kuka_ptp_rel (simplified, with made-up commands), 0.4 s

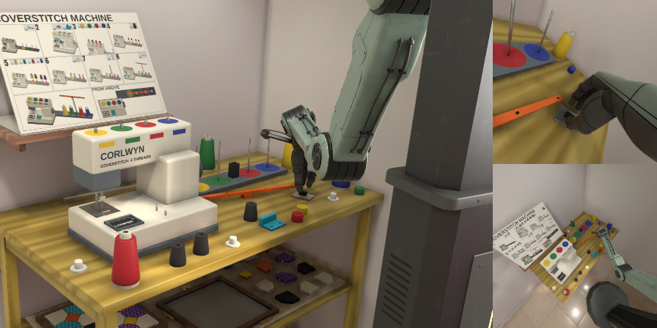R joints 18 24 71 -27 -63 44, 687 -277 42, 4 -6 -100, 55 -83 7, 25, tips 19 34 149, 31 78 150, 8 78 150, -14 48 80. Torso joints 675. Base. Camera -618 661 615, 83 -47 -31, -48 -88 6

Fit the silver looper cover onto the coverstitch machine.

PTP_REL {A1 0.01, A2 0.03, A3 -2.13, A4 -0.52, A5 1.88, A6 1.09}
GRIP(16.1)
SET_thumb({thumb_x 0.0, thumb_y 7.4, thumb_z 0.4})
SET_index({index_x 0.0, index_y -5.2, index_z 0.0})
SET_middle({middle_x 0.0, middle_y -4.4, middle_z 0.3})
